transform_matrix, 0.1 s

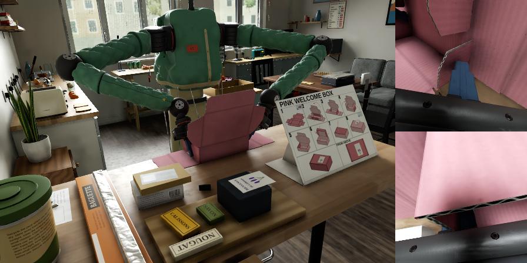R 709 -285 23, 54 4 -84, -7 100 1, 2. L 713 -18 47, 20 -68 -71, 10 73 -67, 0. Base. Camera 1709 -648 526, -87 34 -36, 38 92 -5
right matrix: -0.838 -0.065 0.542 0.709 -0.051 0.998 0.041 -0.285 -0.543 0.007 -0.840 0.023; gripper: 0.002
left matrix: -0.973 0.105 0.205 0.713 -0.063 0.735 -0.675 -0.018 -0.221 -0.670 -0.708 0.047; gripper: 0.000
base: 0.000 0.000 0.000

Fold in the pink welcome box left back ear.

right matrix: -0.835 -0.056 0.548 0.709 -0.045 0.998 0.032 -0.286 -0.549 0.002 -0.836 0.020; gripper: 0.000
left matrix: -0.943 0.151 0.298 0.708 -0.064 0.793 -0.606 -0.046 -0.328 -0.590 -0.738 0.052
base: 0.000 0.000 0.001
